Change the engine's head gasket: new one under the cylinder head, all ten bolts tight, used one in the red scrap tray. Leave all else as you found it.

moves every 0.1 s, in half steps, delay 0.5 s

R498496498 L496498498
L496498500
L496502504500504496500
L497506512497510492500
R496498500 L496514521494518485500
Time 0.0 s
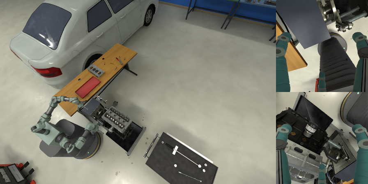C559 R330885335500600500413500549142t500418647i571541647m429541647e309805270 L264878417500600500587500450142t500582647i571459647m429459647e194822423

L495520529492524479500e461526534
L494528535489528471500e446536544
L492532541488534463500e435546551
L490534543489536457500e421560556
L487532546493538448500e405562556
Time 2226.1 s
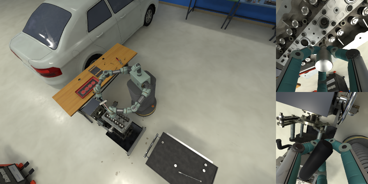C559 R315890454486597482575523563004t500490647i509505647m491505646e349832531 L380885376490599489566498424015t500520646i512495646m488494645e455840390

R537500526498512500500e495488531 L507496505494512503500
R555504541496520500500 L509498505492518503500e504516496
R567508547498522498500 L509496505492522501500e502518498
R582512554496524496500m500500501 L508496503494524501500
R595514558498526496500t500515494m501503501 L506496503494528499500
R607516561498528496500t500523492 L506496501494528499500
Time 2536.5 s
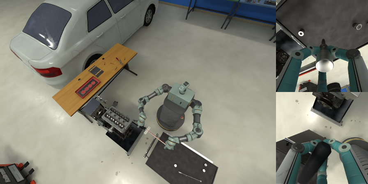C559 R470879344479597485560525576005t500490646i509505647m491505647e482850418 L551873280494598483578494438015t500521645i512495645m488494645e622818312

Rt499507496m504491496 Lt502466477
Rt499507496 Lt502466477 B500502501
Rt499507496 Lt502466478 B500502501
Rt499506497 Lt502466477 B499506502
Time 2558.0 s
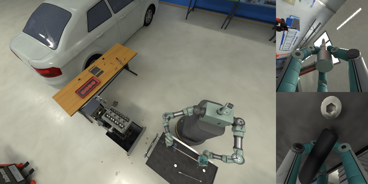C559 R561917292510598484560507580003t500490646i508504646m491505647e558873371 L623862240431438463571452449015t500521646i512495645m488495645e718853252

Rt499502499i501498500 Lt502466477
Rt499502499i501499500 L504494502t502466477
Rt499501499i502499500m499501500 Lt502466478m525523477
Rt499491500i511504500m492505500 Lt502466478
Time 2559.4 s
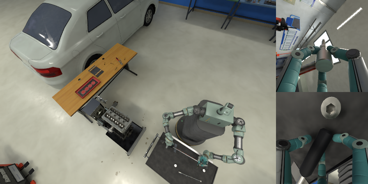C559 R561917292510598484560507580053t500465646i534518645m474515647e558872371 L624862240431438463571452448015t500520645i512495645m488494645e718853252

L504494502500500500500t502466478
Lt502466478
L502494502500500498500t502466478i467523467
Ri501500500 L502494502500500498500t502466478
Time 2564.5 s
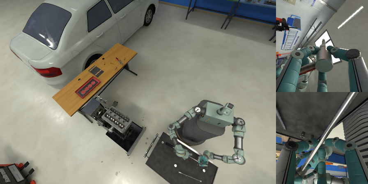C559 R603880260552585489548481586021t500480645i515509645m485509645e568858331 L624862240430438464570450449015t500520645i512495645m488494645e719853252

Rt500505500i496498500m504498500 Lt502466478
Lt502466478
Rt500505500i496497500m504497500 Lt502466478
Rt500505500i496497500m504497500 Lt502466478
Rt500499500i495497500m504497500 Lt502466478
Rt500499500i499500500m505497500 Lt502466478
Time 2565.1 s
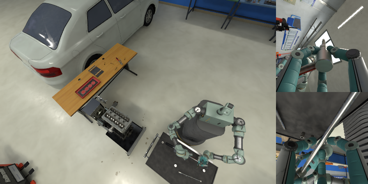C559 R604881260552585489548481586028t500477646i519511647m481511647e568859331 L624862240430438464570450449015t500520645i512495645m488494645e719853252

Ri501500499m505497499 Lt502466478
Rm506496499 Lt502466478
Rm506496499 Lt502466478
Rm505496499 Lt502466478
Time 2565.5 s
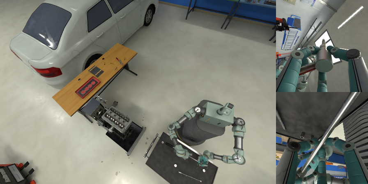C559 R604881260552585489548481586018t500482647i515509647m485509647e568859331 L624862240430438464570450449015t500520645i512495645m488494645e719853252

Rm506495499 Lt502466478m523524477
Rt500508497i492495496m510492494 Lt502466478
R502496502t500521489i477487485m524484480 Lt502466478
Rt500531480i466480471m534477464 Lt502466478
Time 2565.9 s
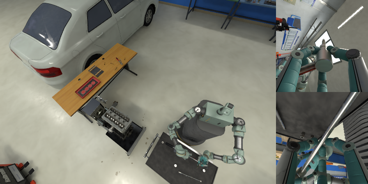C559 R604881260552585489548481586016t500481647i515509646m490507648e568859331 L624862240430438464570450449015t500520645i512495645m488494645e719853252

Rt500533477i469481470m533476462 Lt502466478
Rt500532478i470481472 Lt502466478
Lt502466478
Lt502466478
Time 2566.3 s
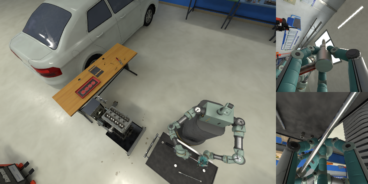C559 R604881260552585490548481586010t500482647i511507645m495507647e568859331 L624862240430438464570450449015t500520645i512495645m488494645e719853252

Lt502466478
Lt502468480i467521468m524523477
L504498502t501483492i482513487m513511491
Lt500501500i500501500m500500501
Lt500502500i501500500m499500500
Lt500502500i502499500m497499500
Lt500503499i502499499m497499499
Lt500509500i511493500m488494500
Lt500511501i516490500m486492501
Lt500507501i513491500m489493501
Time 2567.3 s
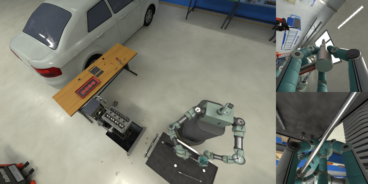C559 R604881260552585490548481586005t500484646i507505642m497506645e569859331 L624862240430438464570450449018t500522646i513494646m488493646e719853252

Lt500501501i506496501
Rm532478464
Lt500499500i499500500m499499500
Li499500500
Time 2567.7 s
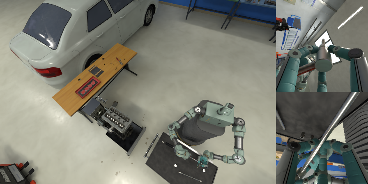C559 R604881260552585490548481586005t500484646i507505642m498506645e569859331 L624862240430438464570450449033t500529646i520490646m481490646e719853252

hold
hold
L506498503
L511502507
L515506508
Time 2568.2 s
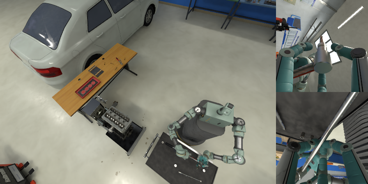C559 R604881260552585490548481586004t500484646i507505643m498505645e569859331 L624862240430438464570450449049t500532647i528484647m472484646e719853252

L517510510
L525514511
L534524519
L542532522
L547536525
L538528520
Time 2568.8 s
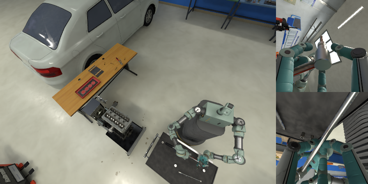C559 R604881260552585490548481586004t500484646i507505643m498505645e569859331 L625863241430438464570450449049t500532646i528484647m472484646e720854252

hold
hold
hold
L504496502
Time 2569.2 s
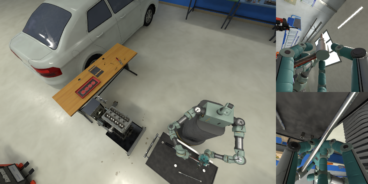C559 R604881260552585490548481586004t500484646i507505643m498505645e569859331 L631868244430438464570450449049t500532646i528484647m472484646e724858251

hold
R502494504498502502500 L506494503502500498500t500495500i496503500m504502500
R504494504489508509500 L509486509509502489500e521486494
R507494505480516516500 L516478516516504482500t500495500i495503500m504502500e537468488
R507494507472520521500 L520470522522506476500t500499500i498501500m502501500
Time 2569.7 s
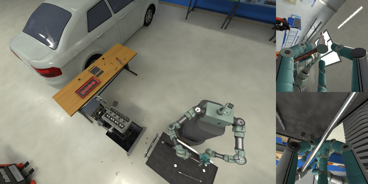C559 R604881260552585490548481586004t500484646i507505643m498505645e569859331 L634870246430438464570450449049t500532646i528484647m472484646e726860251

R507496509468522521500 L521468526523508473500t500492497i489506496m510506496
R507496507468522523500 L521468524525508473500t500499500i499500500m501500500e541434490
R509500505470522523500 L518468522525508473500t500494498i492504497m507504497e549436491
R508500503470522525500 L518468518525508473500t500503502i504498502m497498502
R510504503470522525500 L514466517525510473500
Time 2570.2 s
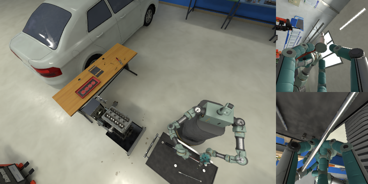C559 R604881260548586484552487584004t500484646i507505643m498505645e568860333 L635869246427444462567449446040t500527646i525486647m475486646e729858250

R510504503470522525500 L509466509525510473500m496498502
R512504503472522525500 L502464502527508471500e529406509
R512508503473520527500 L495464494527508469500e532402513
R514510501473520529500 L493462491529510469500
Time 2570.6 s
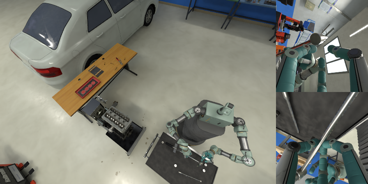C559 R605882260530586460564512576004t500484646i507505643m498506645e565867341 L638864250416465458555448435027t500522645i518490645m481489645e739844248

R514512501473520529500 L491460489529510467500
R514510501475520527500 L491460489531510467500
R510504501482512518500 L491462489531508467500
R506498501491506509500 L491464491529508471500
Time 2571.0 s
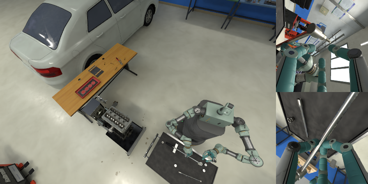C559 R606884260511581443570534562004t500484645i507505643m498506645e566872344 L639860251410486459543451424035t500526647i522488647m478487646e745828249

Ri470481471 L493474495520506480500
R502494502500500502500
hold
hold
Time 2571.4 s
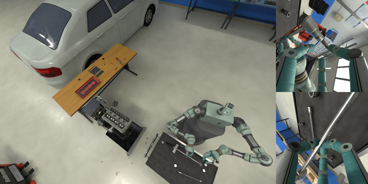C559 R607887259491572431570554547004t500485645i507506643m498506645e568878343 L637854249407511464529458414035t500526647i522487647m478487646e748808255

hold
hold
hold
R503490506
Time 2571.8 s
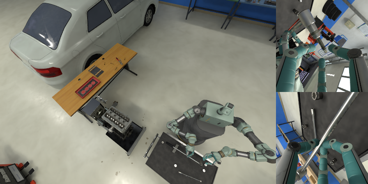C559 R607887259488570429569557545004t500485645i507506643m498506645e569878343 L635851248408525469522465409035t500526647i522487647m478487646e749799259

R503488506 L502498504
hold
hold
hold
L492502503494500505500
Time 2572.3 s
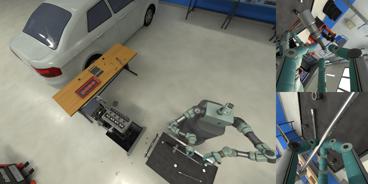C559 R607887259488570430569557545004t500485645i507506643m498506645e569878342 L635851248408525469522465409035t500526647i522487647m478487646e749799259

L480506502491498507500
L472510503489498511500
L470510501489498511500
L476508499e468530487
L479504496494500505500
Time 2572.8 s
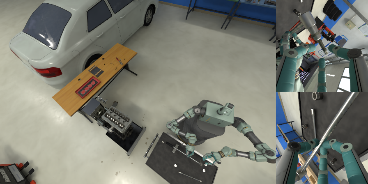C559 R607886259488570430569557545005t500485645i507506643m498506645e568877343 L635851248408525469522465409035t500526647i522487647m478487646e749799259

L483500496
L486500497
L490498499
hold
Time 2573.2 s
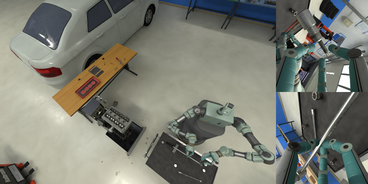C559 R607886259488570430569557545005t500485645i507506643m498506645e568877342 L631853248408519467524462411035t500526647i522487647m478487646e744804256

hold
hold
hold
hold
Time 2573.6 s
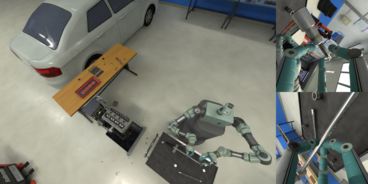C559 R607886259488570430569557545005t500485645i507506643m498506645e568877342 L627854247407516466525460412035t500526647i522487647m478487646e740806255

L504498502
L504498500
hold
hold
L504496502
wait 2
L502496502t500494500i495503500m504502500
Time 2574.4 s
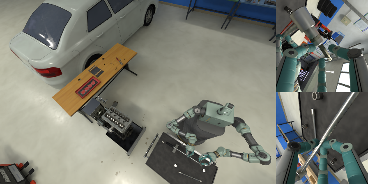C559 R607886259488570430569557545005t500485645i507506643m498506645e568877342 L626854247407516466525460412035t500526647i522487647m478487646e739807255

L502496500
Lt500494500i495503500m504502500
Lt500494500i495503500m504503500
Lt500494500i495503500m504503500
Lt500494500i495503500m504503500
Lt500500499i495504499m504502500
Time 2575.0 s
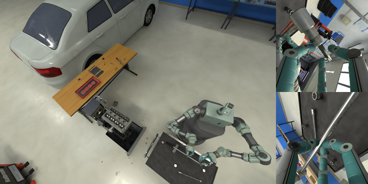C559 R607886259488570430569557545005t500485645i507506643m498506645e568877342 L626854247407516466525460412031t500523647i521488647m479488647e740807255

Li495504499m505502500
Li499501499m505503500
Lm505503500
Lm505504500
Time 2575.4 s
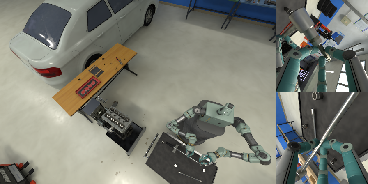C559 R607886259488570430569557545005t500485645i507506643m498506645e568877342 L626854246407516466525460412018t500516648i514491647m484491647e740807255

Lm506504499
Lt500493497i492505496m509506495
Lt500480490i477514484m523515482
Lt500470480i467520470m532521467
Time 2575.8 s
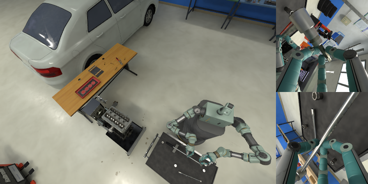C559 R607886259488570430569557545005t500485645i507506643m498506645e568877342 L626854246407516466525460412014t500518647i512492647m489493647e739807255

Lt500468478i467521467m533522463
L504494502
R504494504 L502492504
R504496502 L502490504
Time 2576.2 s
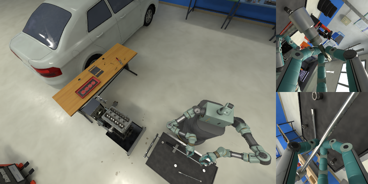C559 R607886259488570430569557545004t500485645i507506643m498506645e568877342 L626854246407516466525460412008t500517646i509493645m494494647e739807255

L502490504
R504498502 L502490504
L502488504
R504500502 L500488504
L501486506
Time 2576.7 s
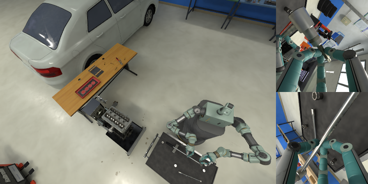C559 R607886259488570430569557545004t500485645i507506643m498506645e568877342 L626854246407516466525460412004t500514645i506494643m496494645e739806255

R504502500
L503486506
R506506499 L500486504
L500486504
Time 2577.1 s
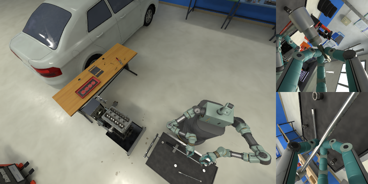C559 R607886259488570429569557545004t500485645i507506643m498506645e568877342 L626853247407517466525460412004t500514645i506494643m496494645e739806255

L502484504
R508508499 L503484506
L503482506
L503496506
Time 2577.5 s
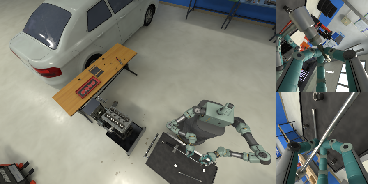C559 R607886259488569429569557544004t500485645i507506643m498506645e568877342 L626853247407517466525460412004t500514645i506494644m496494645e739805256

L501494506
L501492506
R502490504 L501488506
R500490504 L501488506
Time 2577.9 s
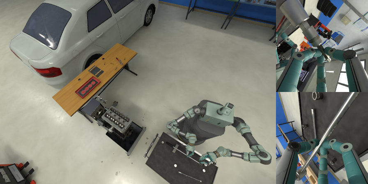C559 R608887259488570430569557545004t500485645i507506643m498506645e569878342 L625850247407516466525460412004t500514645i505494643m496494645e739804256

R500488504 L501486506
R500488504 L501486506
L500488504
hold
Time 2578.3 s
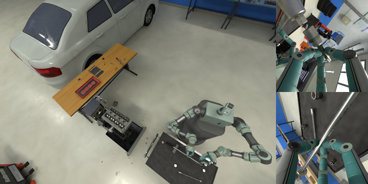C559 R608887259488570430569557545004t500485645i507506643m498506645e569878342 L625850248407516466525460412004t500514645i505494643m496494645e739803257

R502492504
hold
hold
R506504499504498502500 L501484508
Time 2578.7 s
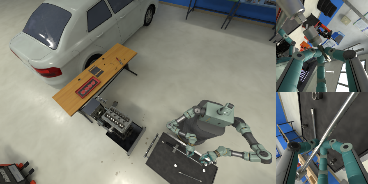C559 R607886259488570430569557545004t500485645i507506643m498506645e568877342 L625848249407516466525460412004t500514645i505494643m496494645e739801258

R512514497508498503500 L503476510500500502500
R517530490517496506500e519506470 L536482502507500505500e536504496
R519538488523494510500e524506461 L577506486511498511500e583538481
R521550486527494511500 L610522474518498514500e620566473
R525556485530494513500 L622530473518498516500e632584476
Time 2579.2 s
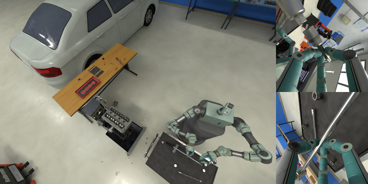C559 R607886259488570430569557545004t500485645i507506643m498506645e568877342 L624848249407516466525460412004t500514645i505494643m496494645e738801258

R525562485530496515500 L622528473518498518500e637586488
R521564488530496515500 L618530478518498516500
R517562490530496513500 L618530476518500516500
R513554493527496511500 L616528476518500516500
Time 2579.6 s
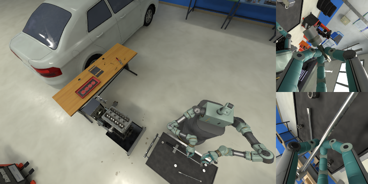C559 R609891258488575435567555551004t500485645i507506643m498506645e571878339 L629846249407515466526463411004t500514645i505494643m496494645e744801257

R510544495523498510500 L618528474518500516500e635592542
R506536499519500508500 L618528476518498516500e628590555
R504526500513500507500 L616528476518498516500e619588564
R502518502509500505500 L610526476518498516500e604588568
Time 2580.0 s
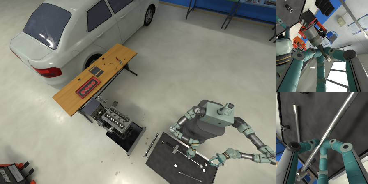C559 R613904255482586451560548563004t500485645i507506643m498506645e577879329 L652852243406509466531478408004t500514645i505494643m496494645e774819255

R502510502508498503500 L577518484e567560549
R502508502510500499500 L540510494
R500502500512500495500
R498500500511500493500t500530480 L496496502
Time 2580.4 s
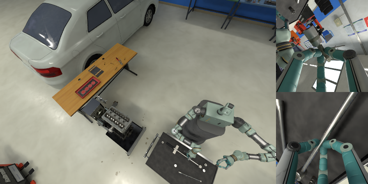C559 R614913254479590462557543570004t500485645i507506643m498506645e580879326 L670856238406504467533490406004t500514645i505494643m496494645e792831261

R498498502510500495500
hold
hold
hold
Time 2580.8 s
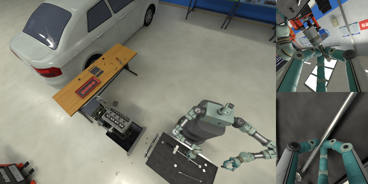C559 R614916254477592468556540573004t500485645i507506643m498506645e582880324 L685861235406500466534500406004t500514645i505494643m496494645e806842271

hold
hold
R498500502 L496496504
R498504502 L494496505
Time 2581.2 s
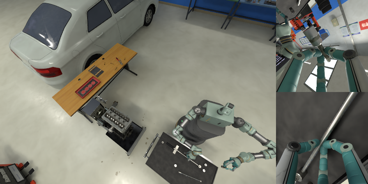C559 R614917254479594473558534574004t500485645i507506643m498507645e583878322 L685861235406500466534500406004t500514645i505494643m496494645e806842271

R496506502 L492496505
hold
hold
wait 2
R496504504t500529481i471481472m531477465
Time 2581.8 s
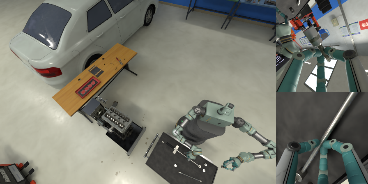C559 R614917254479594473558534574004t500485645i507506643m498507645e583878322 L684860235406500466534500406004t500514645i505494643m496494645e806842271

R496502504t500519489i481487484m521484479
Rt500502498i500498498m498497496
Rt500490501i514506503m482507501 L498496504
Rt500488502i515506504m482507502
R498498502t500488503i515506505m482506503
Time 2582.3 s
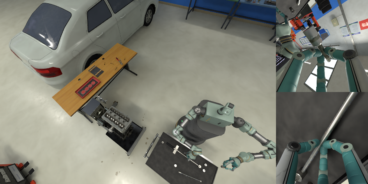C559 R614917254479594473557534574004t500486645i507506643m498507645e583878322 L684861235406500466534500406004t500514645i505494643m496494645e805842270

R503488506t500495501i508503502m490502501
R505480508t500500501i505502501m493502501
R505472510t500502500m497501501
R505466510i500501500m501500500
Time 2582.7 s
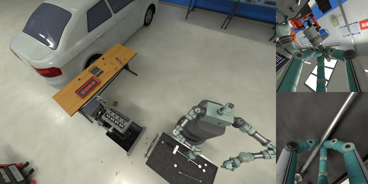C559 R614917254479594473557534575017t500480645i512509644m490510644e583878323 L684861235406500466534500406004t500514645i505494643m496494645e805842270

R505446512i499500500
R505428514
R505408512e486430483
R507406513
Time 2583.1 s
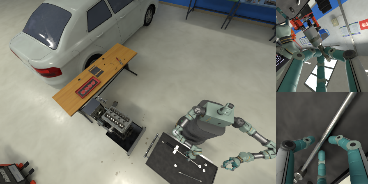C559 R615915255480594473558533575038t500474647i524513647m476514647e582876322 L684861235406500466534500406004t500514645i505494643m496494645e806842271

R507404511
R507410513
R503436510
hold
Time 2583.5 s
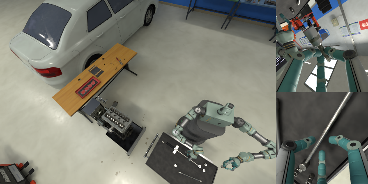C559 R615906256479594473558534575036t500474647i523513647m477513646e580870321 L684861235406500466534500406004t500514645i505494643m496494645e806842271

hold
hold
hold
hold
